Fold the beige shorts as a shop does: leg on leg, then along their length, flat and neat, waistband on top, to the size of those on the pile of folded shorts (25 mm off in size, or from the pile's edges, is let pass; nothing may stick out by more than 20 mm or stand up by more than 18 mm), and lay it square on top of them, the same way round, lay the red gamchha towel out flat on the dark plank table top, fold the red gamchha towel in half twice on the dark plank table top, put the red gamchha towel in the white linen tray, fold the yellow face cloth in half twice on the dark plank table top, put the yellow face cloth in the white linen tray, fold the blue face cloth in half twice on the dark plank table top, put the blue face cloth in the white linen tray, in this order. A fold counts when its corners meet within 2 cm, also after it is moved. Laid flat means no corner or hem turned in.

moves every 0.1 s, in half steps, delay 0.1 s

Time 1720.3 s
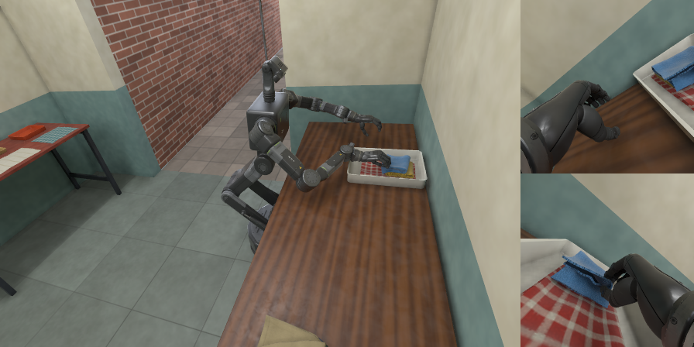C535 R638731564565574482571433477005t516540622i521559624m504561624r487558622l472560609e529714524 L642717630546587480418550527058t515490625i521416626m504416626r487416622l473414609e568699719

Ri499495499r500498500l500499500
Rt500506498i499494499m500497500l500498500
Rr500498500
Ri500494498
Rt500507498i500493498m500497499r500498500l501498500
Ri500494498
hold
R497498497t500506498
R496498495t500504499i500495499r500499500
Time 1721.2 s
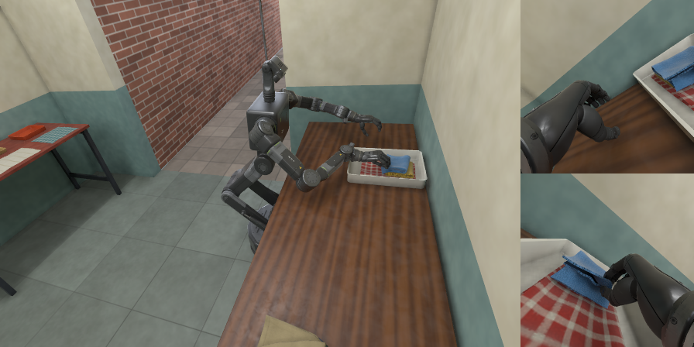C535 R638731564565574482571433477004t516540623i521558625m504560625r487554622l473556609e529714524 L642717630546587480418550527058t515490625i521416626m504416626r487416622l473414609e568699719

R496500493t500503499i500496499
R493500492t500502500m500498500e499494490
R493500492t500501500i499497499l500499500
R495498491t499500500m500499500
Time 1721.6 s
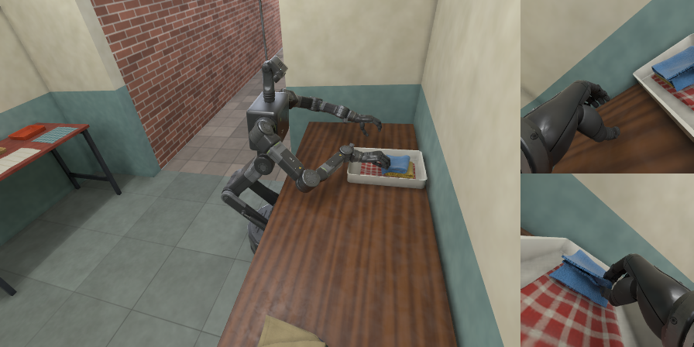C535 R637732562565574482571433477004t516539623i521557625m504559625r487553622l473556609e529714523 L642717631546587480418550527058t515490625i521416626m504416626r487416622l473414609e568699719

R495498491i500498500r500499500
R495498491t500499500l500499500
R494500494i500499500
hold
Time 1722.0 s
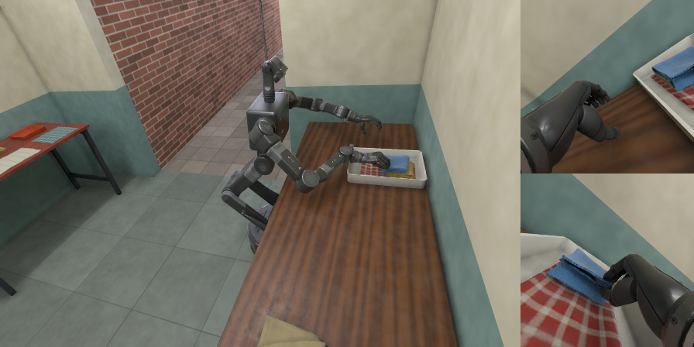C535 R637732561565574483571433477005t515537624i521556625m504559625r487553622l473555609e528713522 L642717630546587480418550527058t515490625i521416626m504416626r487416622l473414609e568699719

hold
Rt500500501
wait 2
Rm500499500r500499500l500499500
R499496498l499500500
Rt500499500i500501500m500501500r500503500l500503500
R501496497503500501500t500496500i500505500m500504500r500507499l499509500
R503494497t500495500i500506500m500505500r500507499l500509500
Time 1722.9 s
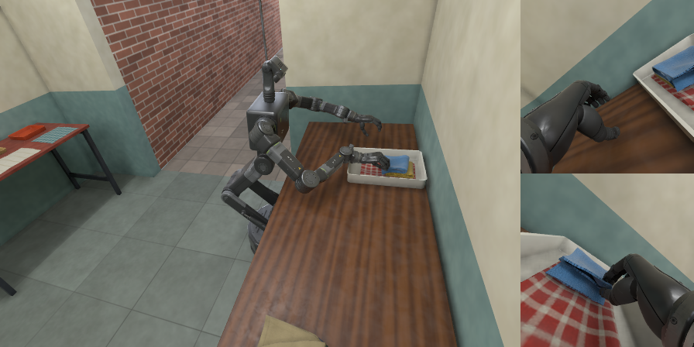C535 R636732561565574482571433477006t515536625i521557625m504558625r487552622l472555609e528713522 L642717631546587480418550527058t515490625i521416626m504416626r487416622l473414609e568699719

R503492497r500508500l500507500
R503494497501500502500t500495500i500505500m500504500r500508501l501506500
R503494497l501505500
R503494497t500495500i500505500m500504500r500506500l500505500
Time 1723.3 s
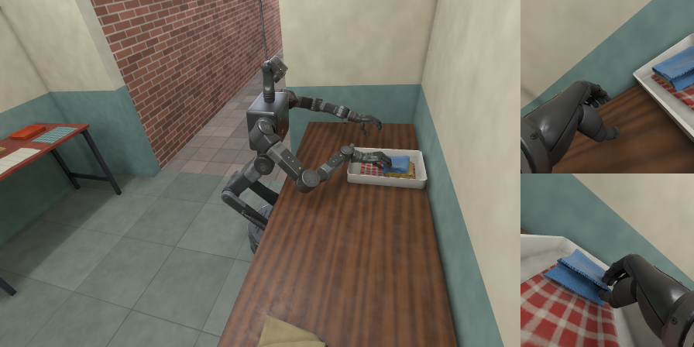C535 R637732560564575483571434477017t515531625i521563625m504563625r487563622l472565609e528713522 L642717630546587480418550527058t515490625i521416626m504416626r487416622l473414609e568699719

R503494497501500502500m500503500
R503494497t500495500i500505500m500505500r500505500l500505500
R503494497
R501494497501500502500t500495500i500505500m500505500r500505500l500505500
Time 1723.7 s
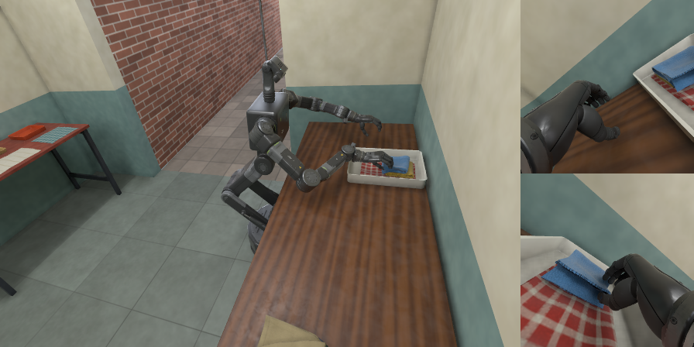C535 R638731560563576484572435476028t515526625i521568625m504568625r487569622l472571609e529712522 L642717630546587480418550527058t515490625i521416626m504416626r487416622l473414609e568699719

R501494497i500503500r500503500
R501494497t500496500i500503500m500503500r500503500l500503500
hold
R499496498
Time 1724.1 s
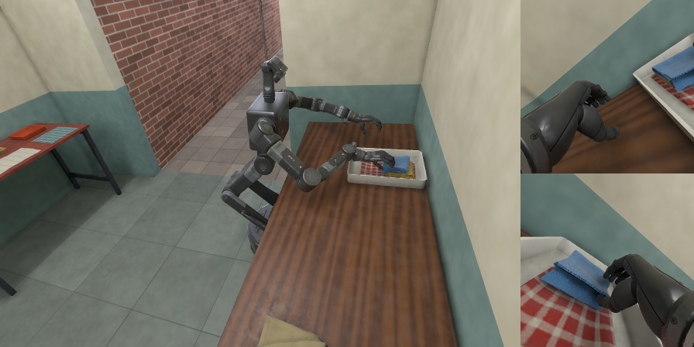C535 R639730560562577484573436476038t515521625i521573625m504573625r487574622l472576609e530711522 L642717630546587480418550527058t515490625i521416626m504416626r487416622l473414609e568699719

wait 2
R496498499t500499500i500501500m500501500r500501500l500501500
R494500500t500498500i500502500m500502500r500502500l500502500
R490502501i500502500m500502500r500502500l500502500
R486504502l500502500
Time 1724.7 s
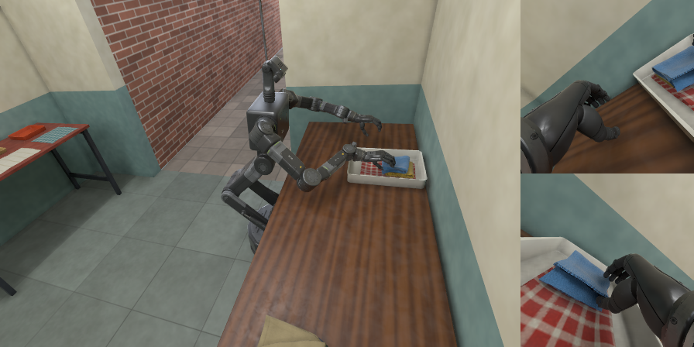C535 R639730560562577484573436476042t515518625i521575625m504575625r487575622l472577609e530711522 L642717630546587480418550527058t515490625i521416626m504416626r487416622l473414609e568699719

R482502504m500501500r500501500
R482502504
R481500506
R479500507
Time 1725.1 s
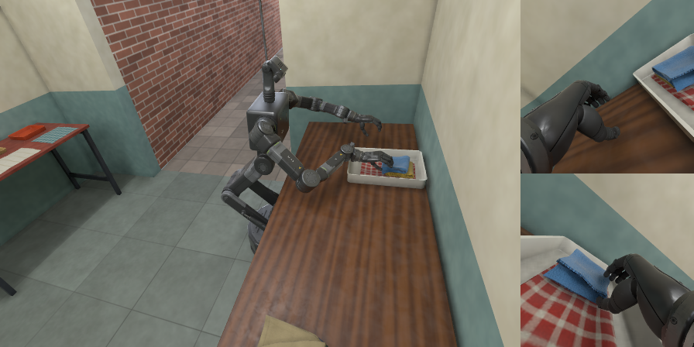C535 R636731561562577484573436476044t515517625i521576625m504576625r487577622l472579609e528713521 L642717630546587480418550527058t515490625i521416626m504416626r487416622l473414609e568699719

R480498509
R482498510
R488498510
R493498511
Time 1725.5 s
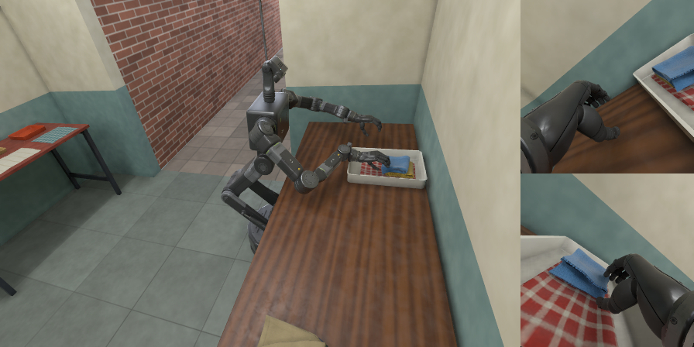C535 R633731562562577484573436476044t515517625i521576625m504577625r487577622l472579609e527714521 L642717630546587480418550527058t515490625i521416626m504416626r487416622l473414609e568699719

R496496514e508496506
R497496518
R500494521
R500496521
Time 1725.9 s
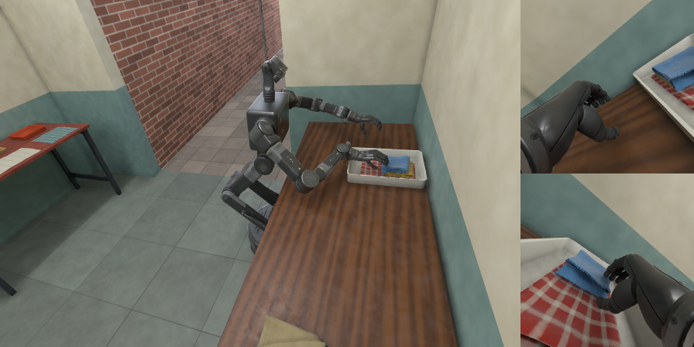C535 R632731565562577484573436476044t515517625i521576625m504577625r487577622l472579609e528714522 L642717630546587480418550527058t515490625i521416626m504416626r487416622l473414609e568699719

R502496520
R502496520
R504496518
R504496518
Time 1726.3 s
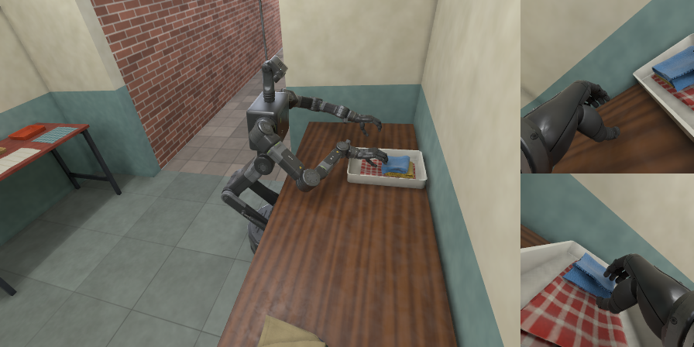C535 R633731569562577484573436476044t515517625i521576625m504577625r487577622l472579609e530714525 L642717631546587480418550527058t515490625i521416626m504416626r487416622l473414609e568699719

R503496516
R503496516
R505496517
R505498517
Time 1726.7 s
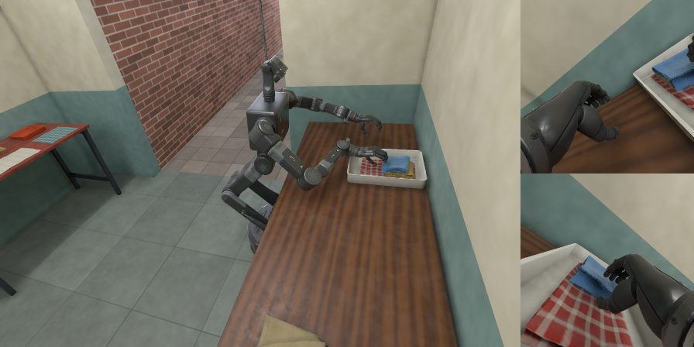C535 R634730573562577484573436476044t515517625i521576625m504577625r487577622l472579609e531715528 L642717630546587480418550527058t515490625i521416626m504416626r487416622l473414609e568699719

R505498517
R505498515
R504496511
R503496510e511494507
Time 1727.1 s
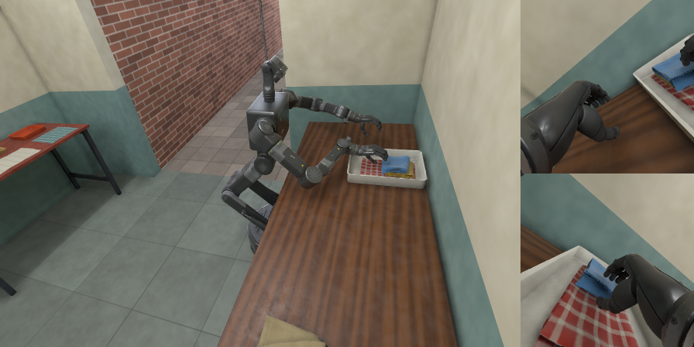C535 R636730577562577484573436476044t515517625i521576625m504577625r487577622l472579609e533715532 L642717631546587480418550527058t515490625i521416626m504416626r487416622l473414609e568699719

hold
hold
hold
R499498498
R501498497
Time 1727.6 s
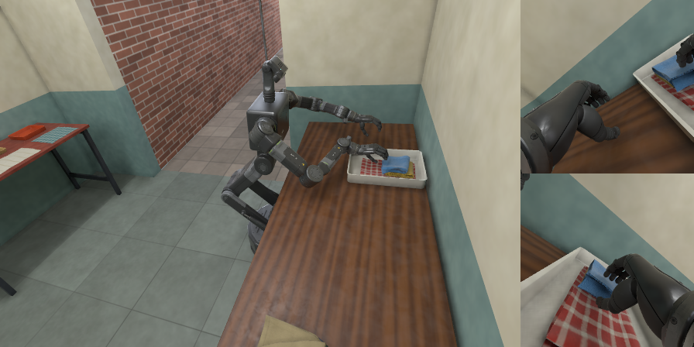C535 R636730578562577484573436476044t515517625i521576625m504577625r487577622l472579609e534714533 L642717630546587480418550527058t515490625i521416626m504416626r487416622l473414609e568699719

R503498497
R504498494499500498500
R506498494
R506498494499500498500
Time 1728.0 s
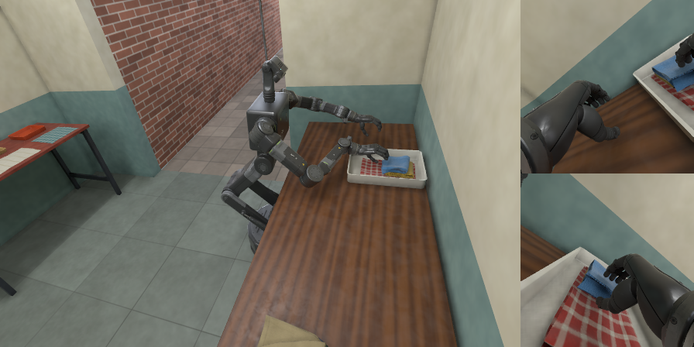C535 R637730578562576484573436476044t515517625i521576625m504577625r487577622l472579609e535714533 L642717630546587480418550527058t515490625i521416626m504416626r487416622l473414609e568699719

R507498496
R507498496499500498500
R507498496
R507498496499500498500
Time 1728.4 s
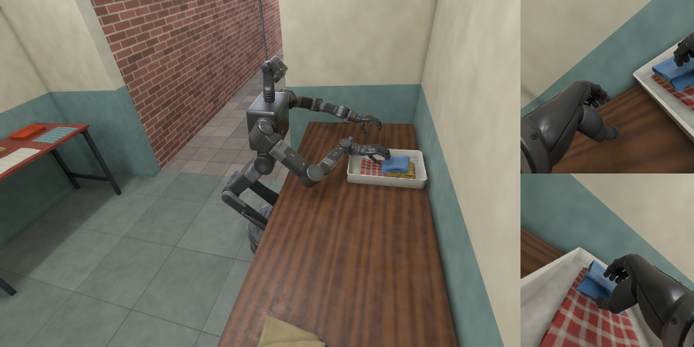C535 R639730577563576483572435477044t515517625i521576625m504577625r487577622l472579609e535714533 L642717630546587480418550527058t515490625i521416626m504416626r487416622l473414609e568699719

R506498494
R506498494499500498500
R507498496
R508498498499500498500
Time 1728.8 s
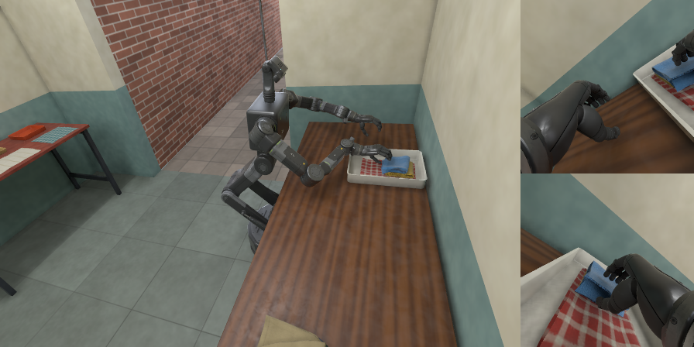C535 R641730576564575483572434477044t515517625i521576625m504577625r487577622l472579609e536714533 L642717631546587480418550527058t515490625i521416626m504416626r487416622l473414609e568699719

R508496498499500498500
R507496496499500496500
R507496496
R507496496
